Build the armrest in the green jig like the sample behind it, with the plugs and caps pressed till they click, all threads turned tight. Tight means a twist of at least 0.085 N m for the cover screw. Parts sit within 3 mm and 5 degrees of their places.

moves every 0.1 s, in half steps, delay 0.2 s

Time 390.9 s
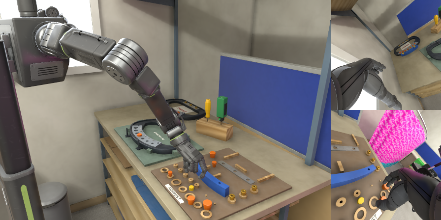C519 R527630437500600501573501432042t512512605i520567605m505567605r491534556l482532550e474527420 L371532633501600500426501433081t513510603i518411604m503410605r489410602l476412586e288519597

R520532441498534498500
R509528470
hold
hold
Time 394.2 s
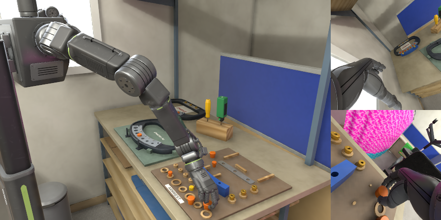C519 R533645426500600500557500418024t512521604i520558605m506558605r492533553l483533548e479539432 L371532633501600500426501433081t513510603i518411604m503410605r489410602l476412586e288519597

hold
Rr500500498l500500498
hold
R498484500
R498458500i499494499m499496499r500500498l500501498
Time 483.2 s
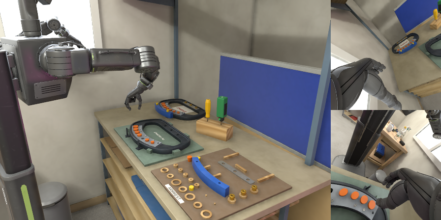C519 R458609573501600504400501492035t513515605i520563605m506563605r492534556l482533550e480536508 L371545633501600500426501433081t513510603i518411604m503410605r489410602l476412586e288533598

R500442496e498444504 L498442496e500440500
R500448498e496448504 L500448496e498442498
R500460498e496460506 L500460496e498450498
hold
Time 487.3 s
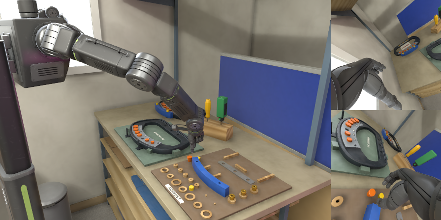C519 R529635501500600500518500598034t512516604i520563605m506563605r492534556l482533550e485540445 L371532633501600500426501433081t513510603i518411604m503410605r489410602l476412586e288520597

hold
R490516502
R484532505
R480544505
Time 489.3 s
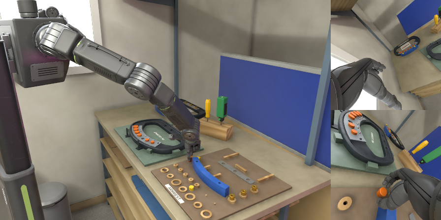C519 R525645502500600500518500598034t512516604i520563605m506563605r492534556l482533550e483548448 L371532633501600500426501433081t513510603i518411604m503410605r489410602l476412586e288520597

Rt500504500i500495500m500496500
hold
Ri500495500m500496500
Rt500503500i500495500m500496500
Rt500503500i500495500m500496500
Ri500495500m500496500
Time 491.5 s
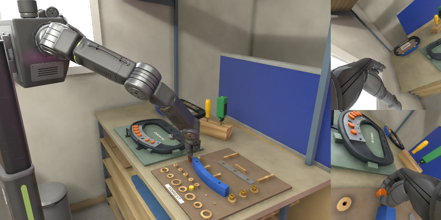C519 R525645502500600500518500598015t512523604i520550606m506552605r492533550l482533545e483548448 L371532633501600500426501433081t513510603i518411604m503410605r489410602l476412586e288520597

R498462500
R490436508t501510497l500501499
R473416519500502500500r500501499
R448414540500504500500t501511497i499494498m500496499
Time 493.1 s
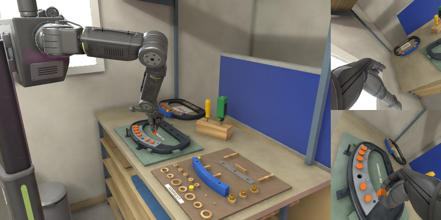C519 R481627538505600498528500596015t512524604i520550606m505552605r491536547l482535543e491528469 L371532633501600500426501433081t513510603i518411604m503410605r489410602l476412586e287519597

R432546545491504472500e466594563
R459542524493504478500
R480530509
hold
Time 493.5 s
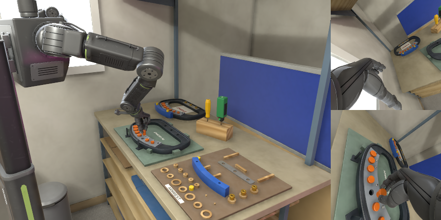C519 R469635547522597492531501595015t512524604i520550606m505552605r491536547l482535543e486542480 L371532633501600500426501433081t513510603i518411604m503410605r489410602l476412586e288519597

R498504498500500496500
hold
hold
R500500498
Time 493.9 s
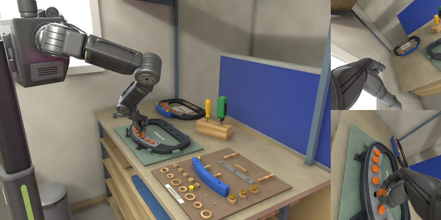C519 R469636548524597492531501595015t512524604i520550606m505552605r491536547l482535543e485544482 L371532633501600500426501433081t513510603i518411604m503410605r489410602l476412586e288519597

R500504498
R502510500496500502500
R502514500494502504500e494512502
R500514500e494516498
R498510500498500504500e494518492
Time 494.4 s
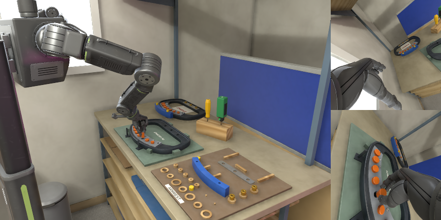C519 R469637548523597490531502595015t512524604i520550606m505552605r491536547l482535543e485545482 L371532633501600500426501433081t513510603i518411604m503410605r489410602l476412586e287519597

R496506498502500508500t501510498
R500502498505500516500
R506502494509500528500
R510504492511500534500
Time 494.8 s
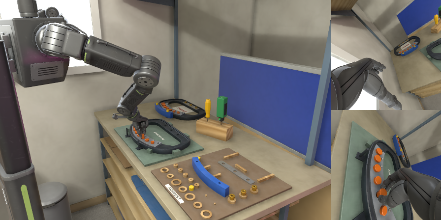C519 R468638548521597489531504595015t512523604i520550606m505552605r491536547l482535543e484547480 L371532633501600500426501433081t513510603i518411604m503410605r489410602l476412586e287519597

R514506493511500534500
R514510495509500528500
R510516494
R508518496
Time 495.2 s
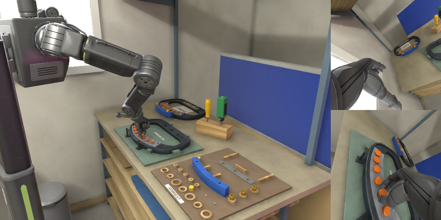C519 R469639548504600494530504595015t512522605i520549606m505551604r491536547l482535543e486545475 L371532633501600500426501433081t513510603i518411604m503410605r489410602l476412586e288519597

R506516496t500512497i500496499m500499500
hold
R504508496
Rt500509498i499495499m500495499
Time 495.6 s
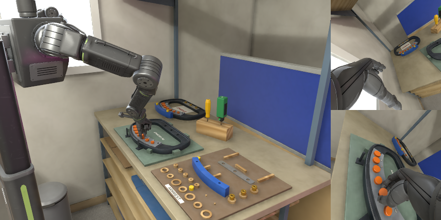C519 R470641548499600496530504595010t512526604i520547605m505551605r491536547l482535543e485546475 L371532633501600500426501433081t513510603i518411604m503410605r489410602l476412586e288519597

Rt500506498m500493498
hold
R500500498502500500500t500507498m500493497
R502498498504500498500t500508498
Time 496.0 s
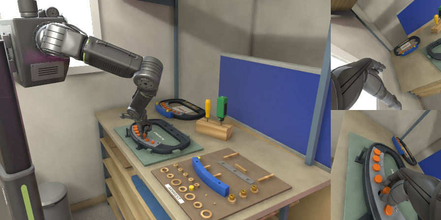C519 R470641547499600496530504595008t512527604i519545605m505551605r491536547l482535543e485546474 L371532633501600500426501433081t513510603i518411604m503410605r489410602l476412586e288519597

R506496496510500498500
R508496494514500497500
R508498492518500497500
R508500490520500497500
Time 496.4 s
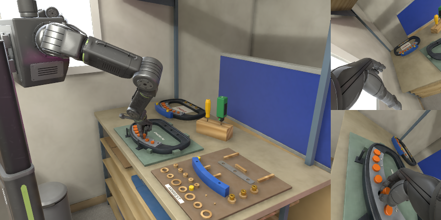C519 R470641548499600498530502595007t512527604i519545605m505550605r491536547l482535543e485548472 L371532633501600500426501433081t513510603i518411604m503410605r489410602l476412586e288519597

R508502490518500499500
R508504492512500498500
hold
hold
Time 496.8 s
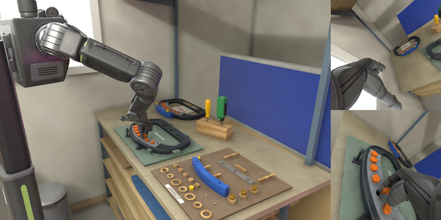C519 R472641547501600509530492595007t512527604i519545605m505550605r491536547l482535543e484551466 L371532633501600500426501433081t513510603i518411604m503410605r489410602l476412586e287519597

hold
hold
hold
Rt500505499i500499500m500497499
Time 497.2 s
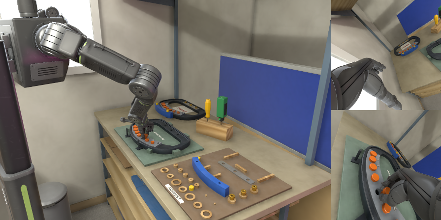C519 R472641547501600510530491595007t512527604i519545605m505550605r491536547l482535543e483552465 L371532633501600500426501433081t513510603i518411604m503410605r489410602l476412586e288519597

R498502498t500501500i500499500m500499500
Rt500499500i500501500m500501500
Rt500498500i500502500m500501500
Rt500497500i500503500m500502500
Rt500496500i500503500m500503500
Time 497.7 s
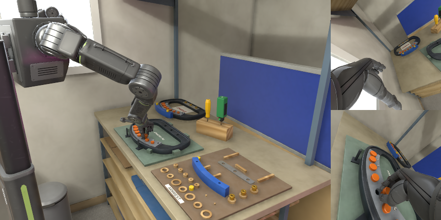C519 R472641547501600510530491595010t512527604i520546605m505552605r491536547l482535543e483552465 L371532633501600500426501433081t513510603i518411604m503410605r489410602l476412586e288519597

Rt500489501i500512500m500509500r500499502l500499502
Rt501485501i500514500m500510500r500498505l500499503
Rt501483501m500507500r500500504l501498504
R500502496t501484500i500507500r500500503l501499504
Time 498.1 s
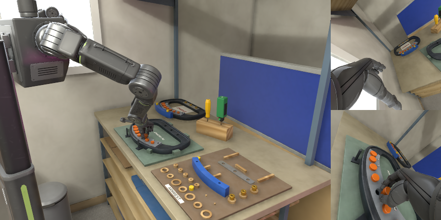C519 R472641547501600510530491595023t512522604i520556605m505559605r491535549l482534544e483552465 L371532633501600500426501433081t513510603i518411604m503410605r489410602l476412586e288519597

Rt501486500r500500502l501499503
Rl500500503
Rr500500502
Rt500494501
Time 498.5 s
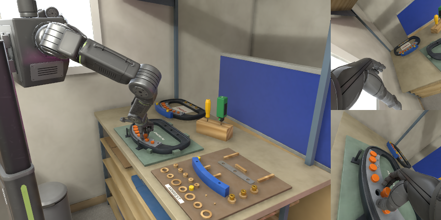C519 R472641547501600509530491595038t513511604i520562605m505562605r491534552l482533548e483552466 L371532633501600500426501433081t513510603i518411604m503410605r489410602l476412586e288519597

Rr500500502
Rt499497501
Rt499498501
Rt499499501
R500502496502502500500t499500501
R500496496502504500500t499500500
R502492496500512500500t499501500
R502488496496526502500t499501500e502498508
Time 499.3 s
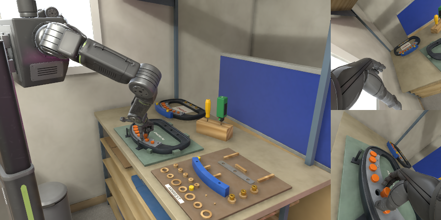C519 R472641547501600509530491595040t513510605i520563605m505562605r491534555l482533550e483551465 L371532633501600500426501433081t513510603i518411604m503410605r489410602l476412586e288519597

R502488496492540502500t500503500e499500514
R500488496490548504500t500505499e497504520
R502488498490552504500e495508522
R502490496490552504500
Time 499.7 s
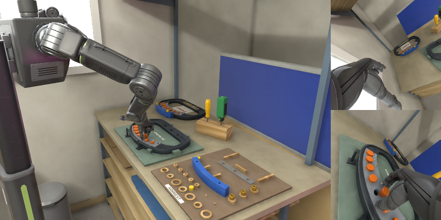C519 R473639546501600506546494588037t512512605i520563605m505562605r491534555l482533550e483551466 L371532633501600500426501433081t513510603i518411604m503410605r489410602l476412586e288519597

R502492496490546502500
R502494496t500501500
R502496496496516500500
hold
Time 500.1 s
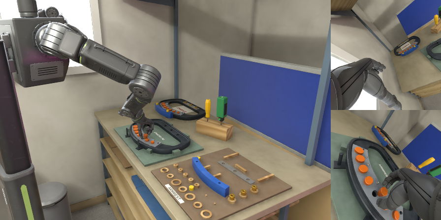C519 R473638546500600501567499574034t512515604i520563605m505562605r491534555l482533550e482553469 L371532633501600500426501433081t513510603i518411604m503410605r489410602l476412586e288519597

R500498498
hold
hold
R500500500t500504500i500495500m500495500
hold
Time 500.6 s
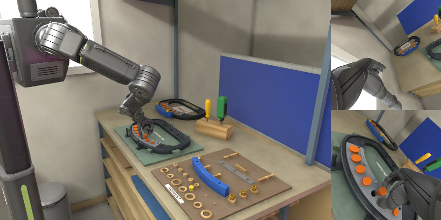C519 R473638546500600500569500573034t512516604i520563605m505562605r491534555l482533550e482553470 L371532633501600500426501433081t513510603i518411604m503410605r489410602l476412586e287519597

R500498500t500504500i500495500m500495500
R500498500t500504500i500495500m500495500
Rt500504500i500495500m500495500
Rt500504500i500495500m500495500
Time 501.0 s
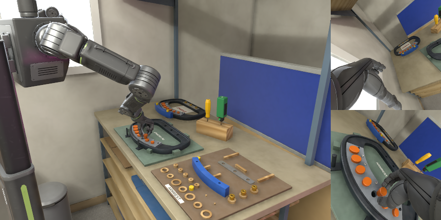C519 R473638546500600500569500573024t512520604i520557605m505557605r491534555l482533550e482553470 L371532633501600500426501433081t513510603i518411604m503410605r489410602l476412586e287519597

Rt500504500i500495500m500495500
Rt500499500i500495500m500495500
Rt500502499i500499499m500499499
Rt501507498i499498499m500498498r500500499l500500499
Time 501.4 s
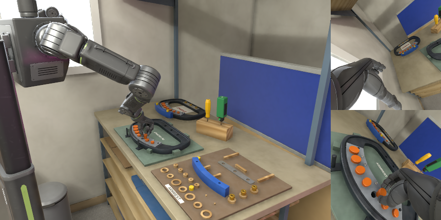C519 R473638547500600500569500573017t513522605i520552606m505552606r491534555l482533550e482553470 L371532633501600500426501433081t513510603i518411604m503410605r489410602l476412586e287519597

Rt501514497i499497499m500497498r500500498l501500498
Rt501512498i499496499
Ri499494498m500495498r500500498l501500498
Rt500509498r500500498l501500498
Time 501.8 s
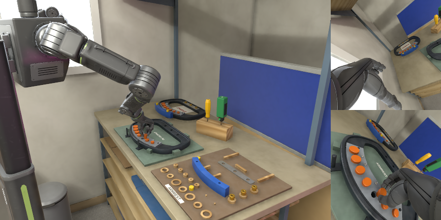C519 R473638547500600500569500573015t513524604i520553606m505552605r491534553l482533548e482553470 L371532633501600500426501433081t513510603i518411604m503410605r489410602l476412586e287519597

R500500496r500500498
Rr500500498l500500498
hold
Rr500500498l500500498
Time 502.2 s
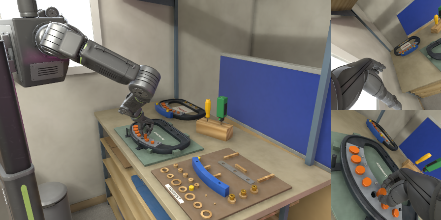C519 R473638546500600500569500573015t513524605i520552605m505552605r492534551l483533546e482553470 L371532633501600500426501433081t513510603i518411604m503410605r489410602l476412586e287519597

hold
hold
R496496498498500498500r500501498l500501498
R494492500494500496500
R486492503486500489500
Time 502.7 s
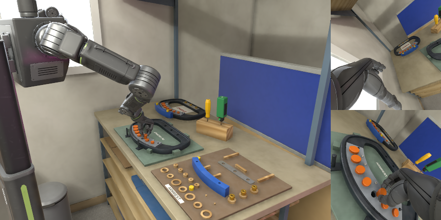C519 R473638546500600500569500573015t513524605i520552605m505552605r492534549l482533545e482553470 L371532633501600500426501433081t513510603i518411604m503410605r489410602l476412586e287519597

R482496505479500483500
R478498509475500479500
R478500509473500479500t500510497i500495499r500501499l500501500e486508566
R482498507479502483500e488504554
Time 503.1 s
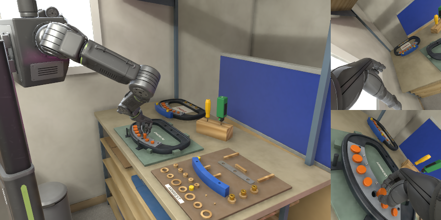C519 R471637547507599491569501573015t513524605i520552605m505552605r492535548l482534543e481554475 L371532633501600500426501433081t513510603i518411604m503410605r489410602l476412586e288519597

hold
hold
hold
hold
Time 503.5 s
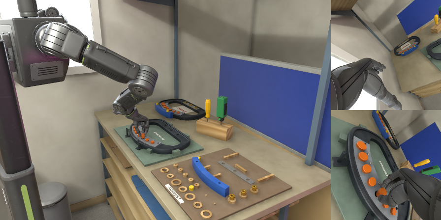C519 R469637548514597482570503572015t513524604i520552606m506552605r492536547l482535543e480555482 L371532633501600500426501433081t513510603i518411604m503410605r489410602l476412586e287519597

hold
R498504498
R498508500
R496508502504498502500
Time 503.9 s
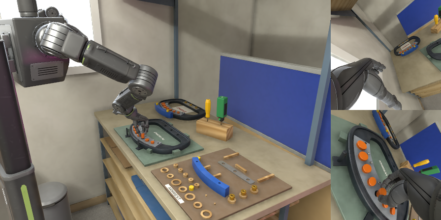C519 R469637548515597482570503572015t513524604i520552606m506552605r492536547l482535543e480555482 L371532633501600500426501433081t513510603i518411604m503410605r489410602l476412586e287519597

R496506502506498506500
R500504496515500517500
R506502490523500525500
R510504488527500529500
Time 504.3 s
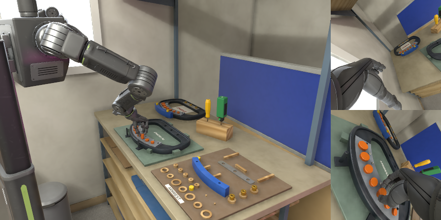C519 R469638548513598483569503572015t512524604i520552606m506552605r492536547l482535543e480555481 L371532633501600500426501433081t513510603i518411604m503410605r489410602l476412586e287519597

R511506486525500527500
R508510488519500519500
R504514492t502510497m499495499
R502512494
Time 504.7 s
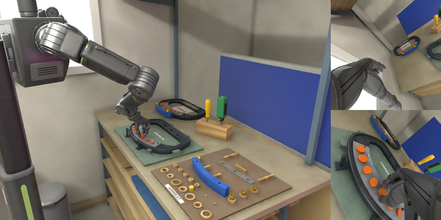C519 R470639547498600497569504573015t512524604i520552606m506552605r492536547l482535543e481555472 L371532633501600500426501433081t513510603i518411604m503410605r489410602l476412586e287519597

hold
hold
hold
hold
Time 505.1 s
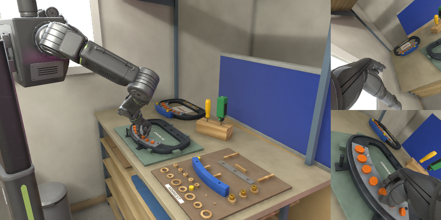C519 R470641547496600499569503573015t513524604i521552606m505552606r492536547l482535543e481555471 L371532633501600500426501433081t513510603i518411604m503410605r489410602l476412586e287519597

Rt500505499i499497499m500498499
Rt499500500i500499500m500499500
Rt500499500i500501500m500501500
Rt500498500i500502500m500502500
R500500498t500498500i500503500m500503500
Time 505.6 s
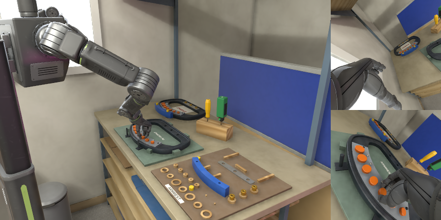C519 R470641547496600499569503573016t513523604i521553606m505552606r492536547l482535543e481556471 L371532633501600500426501433081t513510603i518411604m503410605r489410602l476412586e287519597

Rt500497500i500503500m500503500
Rt500496500i500507500m500507500r500500502l500499502
Rt500497500i500505500r500499503l501498503
Rm501504499r500499506l501498505
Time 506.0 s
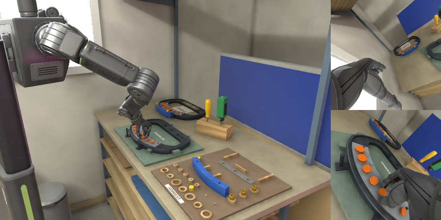C519 R470641547496600499569503573024t513520604i521557606m505556606r492536547l482535543e481556471 L371532633501600500426501433081t513510603i518411604m503410605r489410602l476412586e287519597

Rr500499505l500499502
Ri499501499l500500502
Rl500500501
R500492498r500500502l501499502e506492506
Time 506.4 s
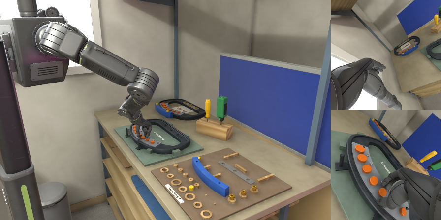C519 R470641547496600499569503573029t513518604i520560606m506560605r492534553l482533547e481556471 L371532633501600500426501433081t513510603i518411604m503410605r489410602l476412586e287519597

R500480498l500500501
R500466498l500500502
R498456496
R500458496
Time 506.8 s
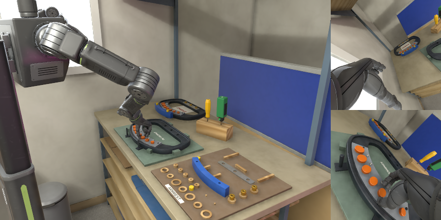C519 R470639547496600499568503573029t513518604i520560605m506560605r492534555l482533549e482554471 L371532633501600500426501433081t513510603i518411604m503410605r489410602l476412586e288520597

R498470496
hold
hold
R500498498
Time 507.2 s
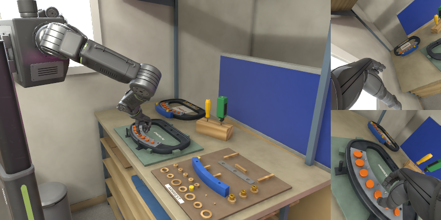C519 R470634547496600499569503573029t513518604i520560605m506560605r492534555l482533550e483551470 L371532633501600500426501433081t513510603i518411604m503410605r489410602l476412586e288520597

hold
hold
R515494479500502498500t500495500i500505500m500505500
R532490459500506498500
R555484432500510496500e512470436
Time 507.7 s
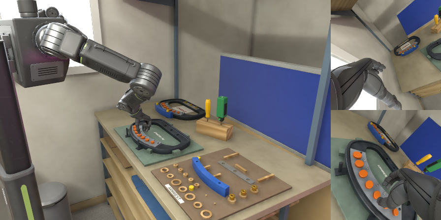C519 R470633547496600499569503573029t513518604i520561605m506560605r492534555l482533550e484551470 L371532633501600500426501433081t513510603i518411604m503410605r489410602l476412586e288520597

R569480411500512496500e511462418
R582478395500514496500e508456404
R586478387500516496500e502454398
R590480383500516496500e496452398
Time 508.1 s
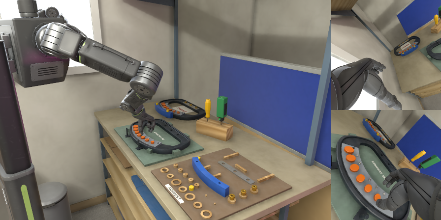C519 R480631535498600499573502569039t512514604i520565605m506565605r492534555l482533550e485546458 L371532633501600500426501433081t513510603i518411604m503410605r489410602l476412586e288519597

R592484383500516498500e492450404
R592488383500516498500
R592490383500518498500
R593494381500518500500
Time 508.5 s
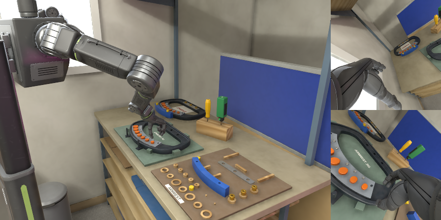C519 R492628520500600500578501563039t513513604i520565605m506565605r492534555l482533550e484539443 L371532633501600500426501433081t513510603i518411604m503410605r489410602l476412586e288519597

R593494381500518500500
R595496381500516500500
R595496381500516498500
R593498381500516498500
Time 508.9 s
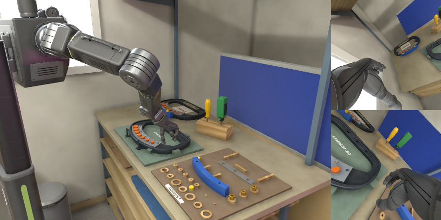C519 R507627502499600500583501556039t513513604i520565605m506565605r492534555l482533550e481533431 L371532633501600500426501433081t513510603i518411604m503410605r489410602l476412586e288519597

R593500381500516498500
R593502381500516500500e489478476
R592504383500516500500
R588506389500514500500
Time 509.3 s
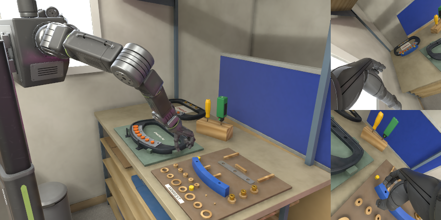C519 R523628482500600500588500548039t513513604i520565605m506565605r492534555l482533550e478530425 L371532633501600500426501433081t513510603i518411604m503410605r489410602l476412586e288519597

R580510399500514498500
R559522424500512498500
R538532449
R519528475498506500500
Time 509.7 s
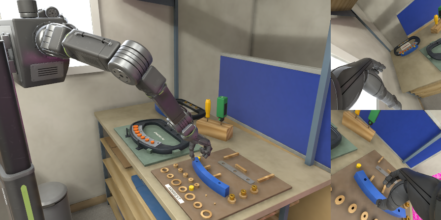C519 R535629468499600500591500542039t513513604i520565605m506565605r492534555l482533550e477530424 L371532633501600500426501433081t513510603i518411604m503410605r489410602l476412586e288520597

hold
R502506496
hold
hold
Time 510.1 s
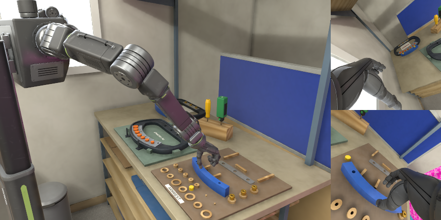C519 R539633463499600500592501539039t513513604i520565605m506565605r492534555l482533550e478532426 L371532633501600500426501433081t513510603i518411604m503410605r489410602l476412586e288520597

hold
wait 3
R496498502
hold
hold
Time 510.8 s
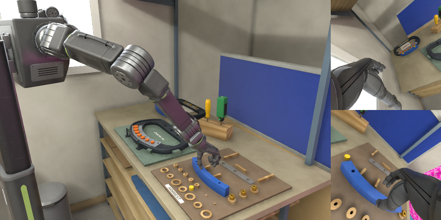C519 R539633463500600500592501539039t513513604i520565605m506565605r492534555l482533550e478532426 L371532633501600500426501433081t513510603i518411604m503410605r489410602l476412586e288520597

hold
hold
R496516506
R493532514
R491542516
